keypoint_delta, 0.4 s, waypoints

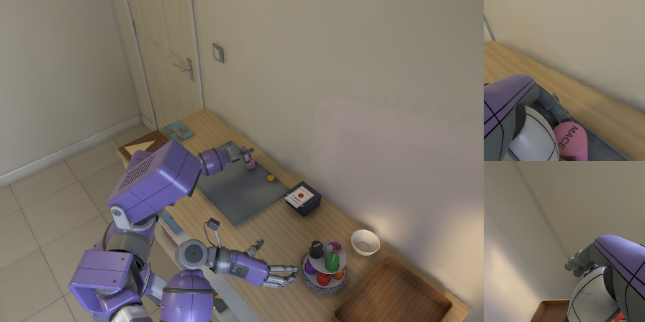R 71 808 488, 66 49 57, 67 -4 -74, 96, tips 15 -12 123, 21 106 124, 4 106 125, -13 107 122. L 15 1278 1322, 43 90 8, 18 0 -98, 39, tips 15 -14 124, 24 -68 126, 7 -69 126, -10 -40 66. Base. Camera 1324, -1 69 72, 100 2 0

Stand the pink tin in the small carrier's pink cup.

R500500500 L503468495495501516503501482t501485499i499505498m499508498r500500497 B500500500
